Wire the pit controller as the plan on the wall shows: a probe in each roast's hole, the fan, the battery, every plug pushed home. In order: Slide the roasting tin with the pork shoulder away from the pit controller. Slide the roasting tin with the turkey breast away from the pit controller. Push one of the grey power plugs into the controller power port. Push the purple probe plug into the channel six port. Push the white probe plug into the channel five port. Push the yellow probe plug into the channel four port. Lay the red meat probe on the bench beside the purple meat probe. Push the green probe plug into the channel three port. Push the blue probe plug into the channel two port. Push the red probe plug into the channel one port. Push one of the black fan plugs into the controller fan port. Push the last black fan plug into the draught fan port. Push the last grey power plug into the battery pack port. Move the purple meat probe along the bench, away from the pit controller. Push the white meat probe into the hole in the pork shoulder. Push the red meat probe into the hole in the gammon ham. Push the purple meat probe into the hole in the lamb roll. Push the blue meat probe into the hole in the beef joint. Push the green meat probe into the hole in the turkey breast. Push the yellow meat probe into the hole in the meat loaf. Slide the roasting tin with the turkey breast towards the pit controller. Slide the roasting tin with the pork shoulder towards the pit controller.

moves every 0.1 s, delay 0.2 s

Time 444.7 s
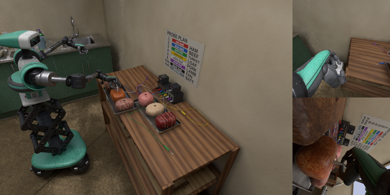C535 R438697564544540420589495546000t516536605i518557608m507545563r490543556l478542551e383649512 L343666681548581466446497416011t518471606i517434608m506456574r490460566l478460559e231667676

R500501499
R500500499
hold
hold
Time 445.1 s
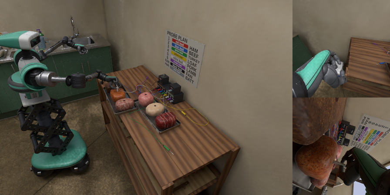C535 R438697564544540420589496546000t517536605i519557608m507545563r490543556l478542551e383648512 L344667681548581466446497416011t518471606i517434608m506456574r490460566l478460559e231668676

R500501499
hold
R500499499
R500498499
R500497499
hold
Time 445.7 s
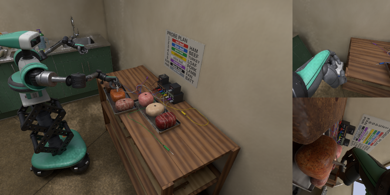C535 R438697564544540419588497546000t518536606i519557608m507545563r490543556l478542551e383648512 L344666681548581466446497416011t518471606i517434608m506456574r490460566l478460559e231668676

hold
R500492500
R500486500
R499480500
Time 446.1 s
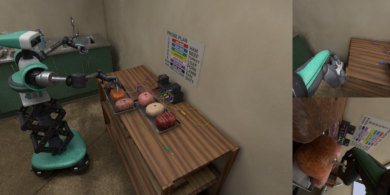C535 R438696564544540419589497546000t519536606i519557608m507545563r490543556l478542551e383648512 L344667681548581466446497416011t518471606i517434608m506456574r490460566l478460559e231668676

R499479500
R499480500
R498482500
R499485500
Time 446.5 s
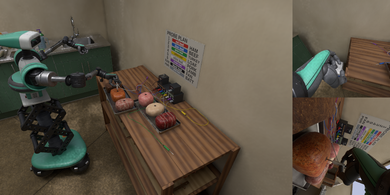C535 R439688564544540419589497546000t518536606i519557608m507545563r490543556l478542551e383645510 L344666681548581466446497416011t518471606i517434608m506456574r490460566l478460559e231667676

R500486500
R500491500
hold
hold
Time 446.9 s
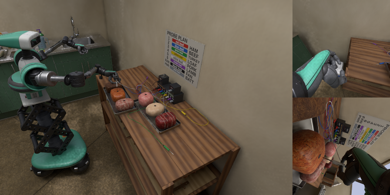C535 R438683564544540419589497546000t518536606i519557608m507545563r490543556l478542551e383643509 L344666681548581466446497416011t518471606i517434608m506456574r490460566l478460559e231667676

hold
hold
hold
R500501500
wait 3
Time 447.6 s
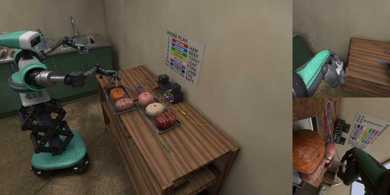C535 R438683564544540419589497546000t518536606i519557608m507545563r490543556l478542551e383643510 L344666681548581466446497416011t518471606i517434608m506456574r490460566l478460559e231667676

R501503499
R502506498
R502507498
R501506499
R500505500
